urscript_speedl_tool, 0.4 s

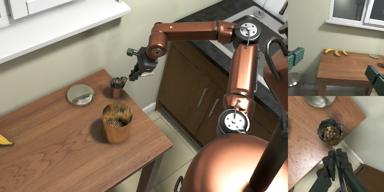R 94 1137 1038, -29 94 18, -18 -23 95, 5. L -146 969 18, -56 7 83, 83 12 55, 138. Camera 2034, 10 77 63, 99 -13 0

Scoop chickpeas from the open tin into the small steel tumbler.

speedl(in_tool([0.029, 0.006, -0.011, -0.18, -0.51, -0.41]), a=5) # right
rq_move(255) # right
speedl(in_tool([0.000, 0.000, 0.000, 0.00, 0.00, 0.00]), a=5) # left
rq_move(0) # left
